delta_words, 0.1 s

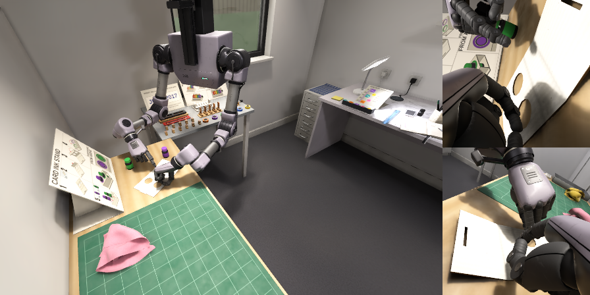R -405 688 801, 22 97 -1, 55 -14 -83, 0, tips 33 78 94, 26 110 121, 5 40 64, -11 38 58, -27 36 55. L -309 716 655, -27 86 -44, 93 12 -34, 0, tips 15 -37 107, 21 -51 108, 5 -44 63, -12 -42 55, -28 -40 50. Base. Camera 731, -2 60 80, 100 3 0

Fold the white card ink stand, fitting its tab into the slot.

R right 0t500500500i500500500m500500500r500500500l500500501 L left 3 down 1 near 1 tipaway 5 ccw 1 tipright 3 open 16t500513502i502483502m500501507r500501507l500501506 B500500500
